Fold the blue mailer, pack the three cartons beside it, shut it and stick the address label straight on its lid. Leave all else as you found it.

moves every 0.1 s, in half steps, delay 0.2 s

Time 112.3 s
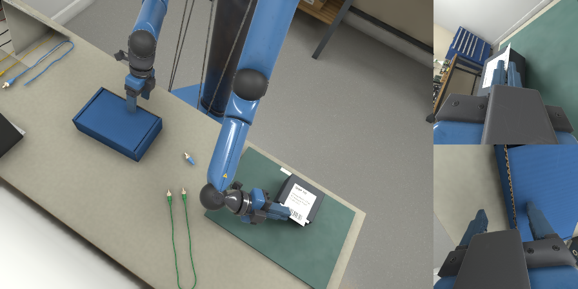C563 R463718393488596477457474414071e474673485 L580707301596527489471584454002e544659378

hold
hold
hold
hold
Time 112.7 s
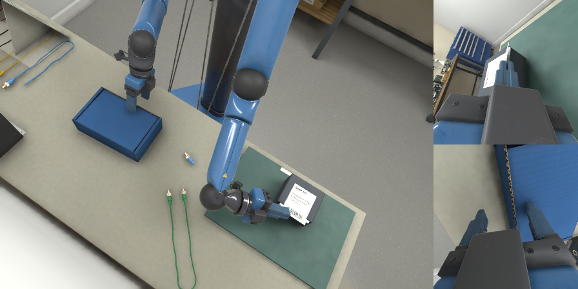C563 R463718393488596477457474414071e474673485 L580707301596526489472584454000e544659378

R498500499 L498486499
R499496497 L496464495
R499488497500500500500 L480426486
R494476498500500500497 L462402484499506502500
R466458493500500500497 L440424500500528500500
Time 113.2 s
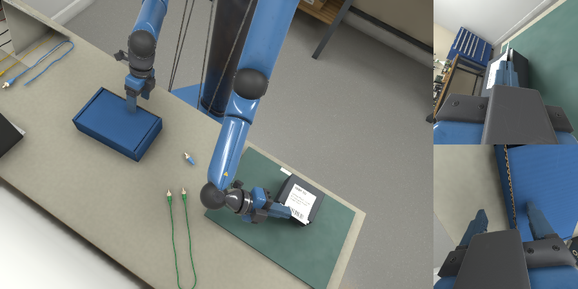C563 R463717393488597477457474414071e474673485 L579701300596527489471584454000e544660380

R436446488501500498500 L419462519502552497500
R420462475508500496492 L399484538505568493500
R413486460515502493500 L383492546503574492500
R410498451517502492492 L377496549503574495500
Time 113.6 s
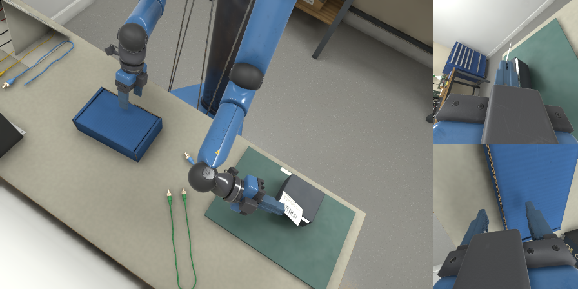C563 R453708390489597478457475413061e471672477 L564687301589527463460585465000e545669399

R410500451517500492500 L380496548507574500500
R410498451515500493492 L387494548515574503500
R417496455513502495500 L393490553520574506500
R450496473507502497492 L395490557522574508500
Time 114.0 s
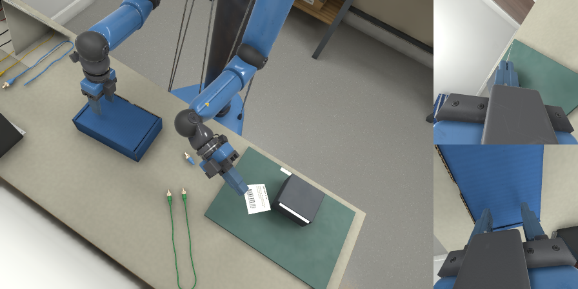C563 R433708379496599491455490411045e460664456 L537686312556529423449586496000e556673422

R486498493 L396490560522574508500
R502500501500500500492 L397490562521574505500
L398490568518574502500
R501500498499500502492 L400494572513576499500
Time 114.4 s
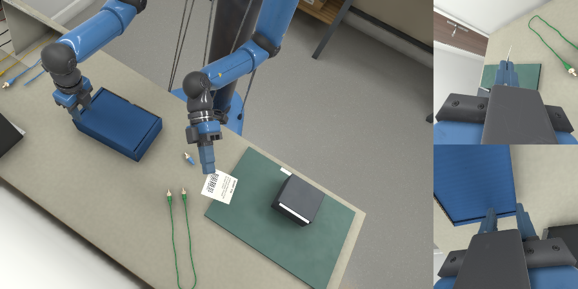C563 R424708374498600495454495411029e456660450 L514683325507545411454581537000e567672433

L400498575509578497500
R500500500500500500492 L401500577508576498500
L403504581507576500500
R500500500500500500495 L408516585502576508500
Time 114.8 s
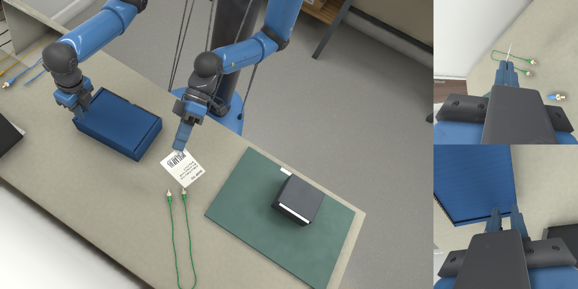C563 R424708374497600495454495411013e456660450 L492682340460553425485576563000e572671438

L414524587494574520500
R500500500500500500497 L422530585492568526500
L428534584491564528500
L431536583491562528500
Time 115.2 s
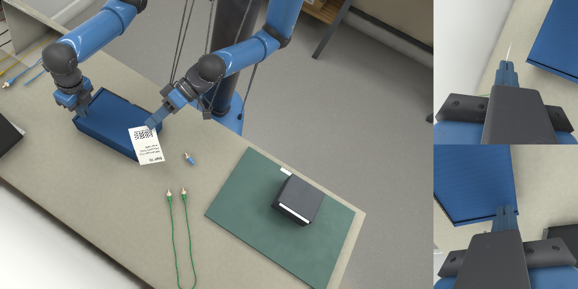C563 R424708374498600495454495411000e456660450 L472686359423547458514578561000e573671440

L432536585491562528500
L448526566494550523500
L477510530
R502498501 L497502508501506503500
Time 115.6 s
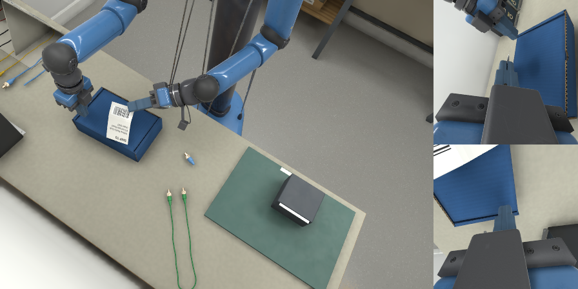C563 R424708374498600495454495411000e456660450 L457693377404528495523586546000e569672436

hold
hold
hold
L498516499
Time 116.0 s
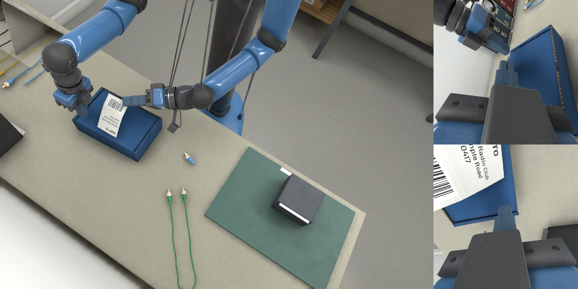C563 R424707374498600495454495411000e456660450 L456694379403525501523586545000e568672435

L500530500
L506536509
R507500497 L511536520
R544500479 L511536522
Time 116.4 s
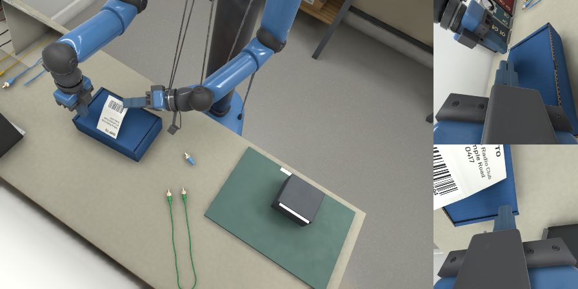C563 R424708374498600495454495411000e456660450 L456698379403525501523586545000e568672435

R580504461 L510536517
R587518455 L508530510
R572534462 L504522505
R541536479 L502512501
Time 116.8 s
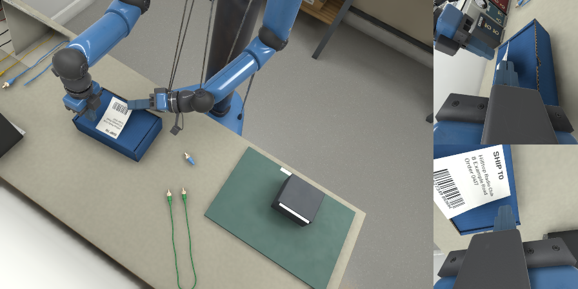C563 R436709369498600495454495411000e461659446 L458706383403525501523586545000e570672437

R513528495 L499504502500500500514
R499514502 L499500502
hold
hold
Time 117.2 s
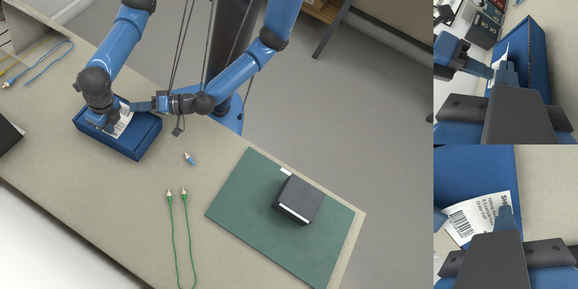C563 R444715364498600495454495411000e463659445 L458708383403525501523586545000e570672437

hold
hold
L501498503
L511490527499498494500
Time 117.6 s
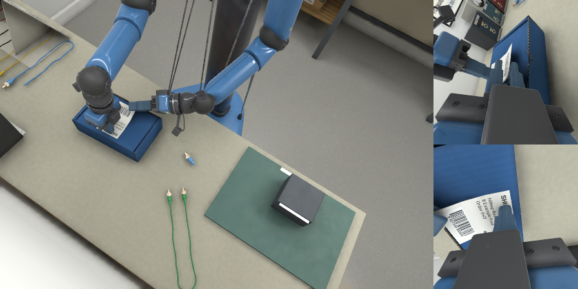C563 R444715365498600495454495411000e463659445 L459708384403525501523586545014e570672437

L519482550498496489500
L518490544498492482500
L510500528498488474500
L504504522498486472500
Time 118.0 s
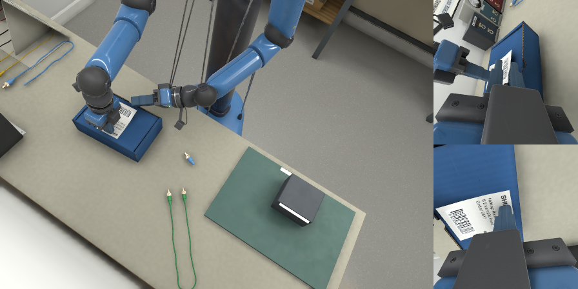C563 R444715365498600495454495411000e463659445 L461706391405531498527585545014e579669441

L505508518496484473500
L502518511490484479500
L497526508485484483500
L497528508481484485500
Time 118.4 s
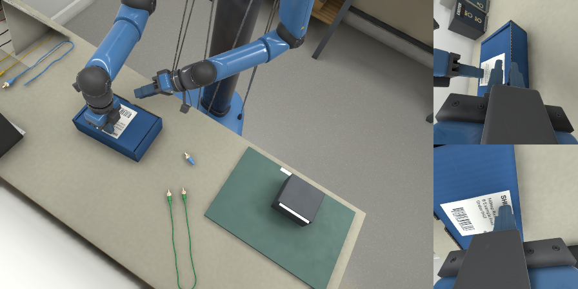C563 R444715365498600495454495411000e463659445 L463707396414549487539580546014e585668437

L495530507480484486500
L493534503477484491500
L493538500473486494500
L493540500472486495500
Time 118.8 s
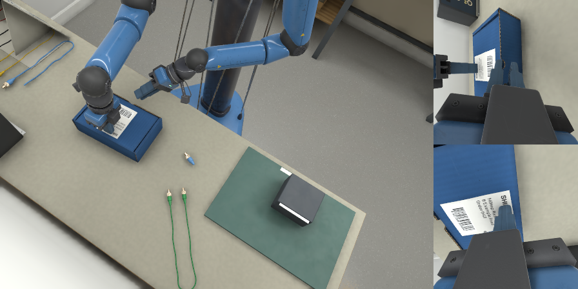C563 R444715365498600495454495411000e463659445 L462714397422555470542582539014e585669429

L489532495478488497500
L489524485488494499500
L491518482
L495510489
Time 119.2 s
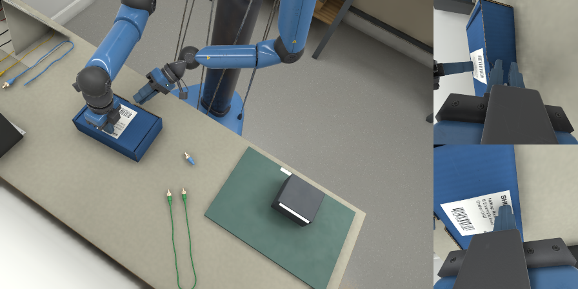C563 R444715365498600495454495411000e463659445 L460722397427550453542587527014e579671425

L498502496
hold
hold
R509510523503500499500
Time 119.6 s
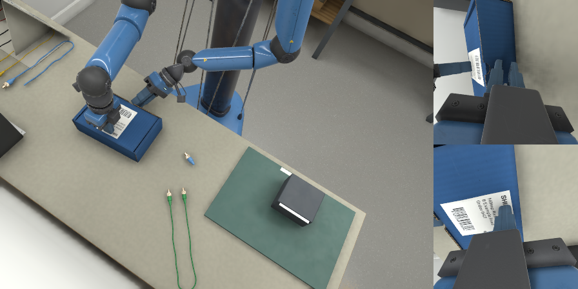C563 R444715365498600495454494411000e463659445 L459723395427550453542587527014e578671425

R519510542504500498500
R526510554505500496500
R528510555507500497500
R528510555508500496500
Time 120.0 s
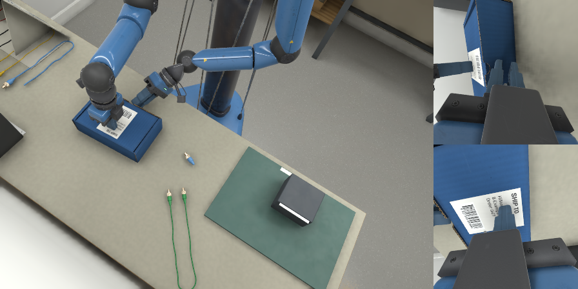C563 R447715371498600496454496411000e465663451 L459723395427550453542587527014e578671425

R527510553508500496500
R528510555
R527510553507502497500
R517510536
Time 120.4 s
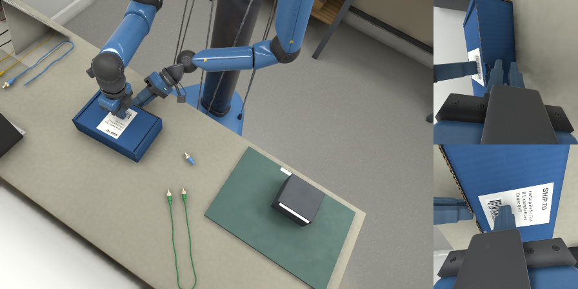C563 R452715381499600499454499411000e468667460 L459724395427550453542587527014e578671425

hold
R503508509505498496500
hold
hold
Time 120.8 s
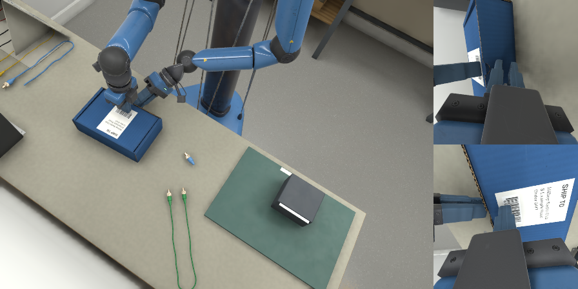C563 R454715385500600500454500411000e469668463 L459724395427550453542587527014e578671425

R501500503503500499500
R496488499497500501518 L503498499501500498514
R481464506488500507500 L526480508505498493500
R465448520480500511534 L555460511509498487528
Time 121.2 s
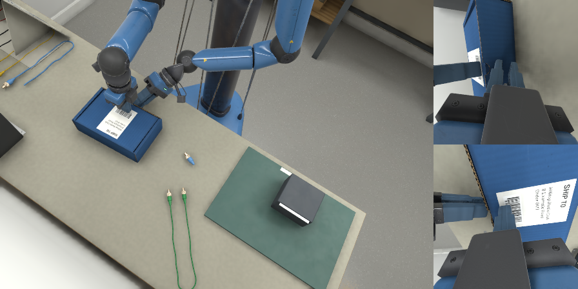C563 R454714385500600499454499411000e469668463 L459723395427550453542586527014e579671425

R444452532478500511500 L572448491512496482500
R427464540480502511540 L578440468516494477521
R416472542483502510530 L577438458517494475500
R411474541484500509527 L575438457517494475514
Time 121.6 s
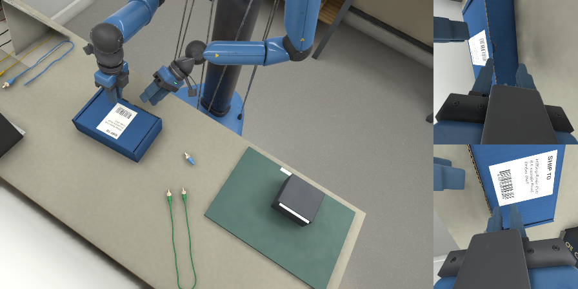C563 R442705391492598484454482413031e468671473 L474713393437564456552577537055e590667429

R411474541487500508500 L577438456517494475500
R413474542487500508512 L573442460517494475500
R415474543486500510500 L546464476509496484500
R420474542487500508500 L516486491
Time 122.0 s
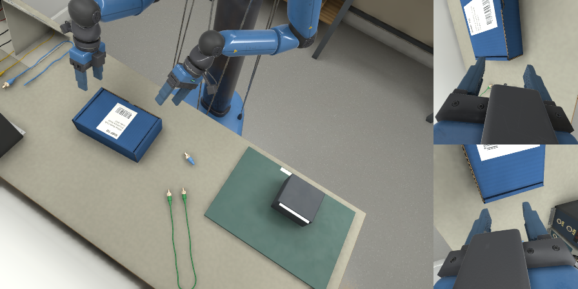C563 R422699400487595473455470416070e467672480 L491699384451579464563561548069e590666441

R451484525492500504500 L502498497
hold
R500500500
hold
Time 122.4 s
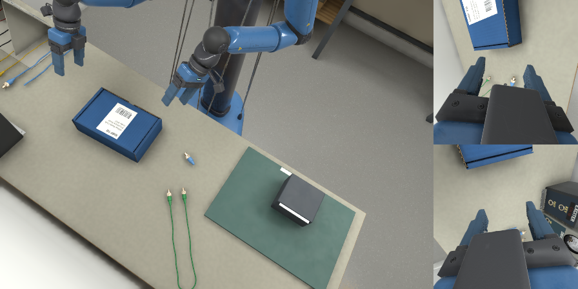C563 R411695406483593467457463418070e466672483 L493697383453581464564559549069e589666442

hold
hold
hold
L501500503
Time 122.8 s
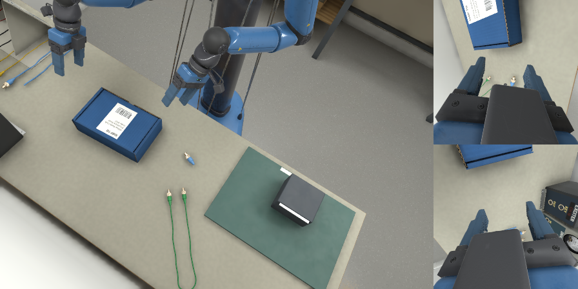C563 R411695406483593467457463418070e467672483 L493697383453581464564559549069e589666441

hold
hold
R500500500
L500498500
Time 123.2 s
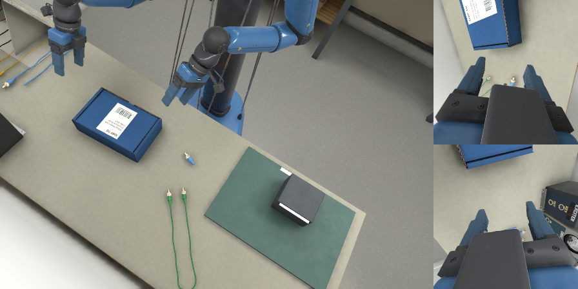C563 R411695406483593467457463418070e467672483 L493697383454581464564559549069e589666441

hold
hold
hold
hold
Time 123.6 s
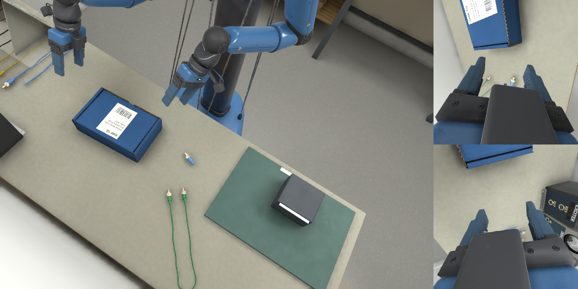C563 R411695406483593467457463418070e467672483 L493697383454581464564559549069e589666441

hold
hold
hold
hold
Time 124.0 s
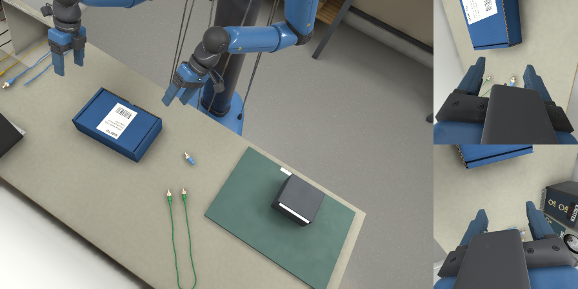C563 R411695406483593467457463418070e467672483 L493697383454581464564559549069e589666441

done
